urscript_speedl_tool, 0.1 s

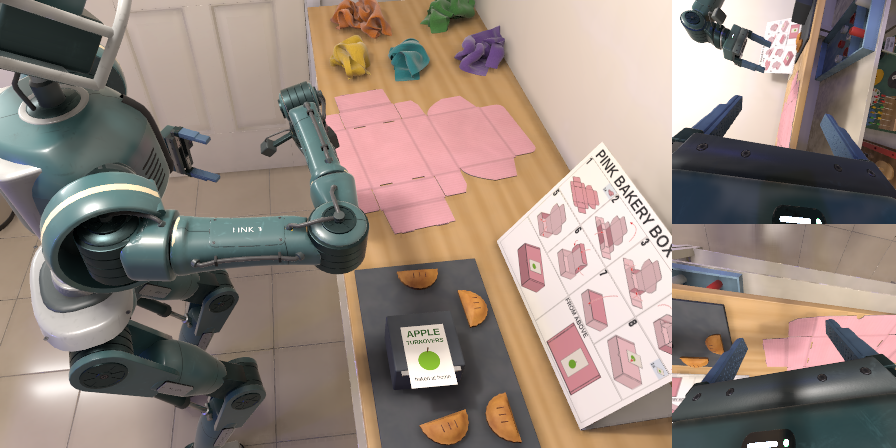R -42 761 809, 18 98 9, -46 1 89, 110. L -326 838 967, 92 0 -39, 0 100 0, 110. Base. Camera 917, -2 74 67, 100 3 0

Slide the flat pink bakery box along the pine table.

speedl(in_tool([0.000, 0.000, 0.000, 0.00, 0.00, 0.00]), a=5) # right
rq_move(0) # right
speedl(in_tool([0.000, 0.000, 0.000, 0.00, 0.00, 0.00]), a=5) # left
rq_move(0) # left
set_base([0.029, 0.038, -0.04])
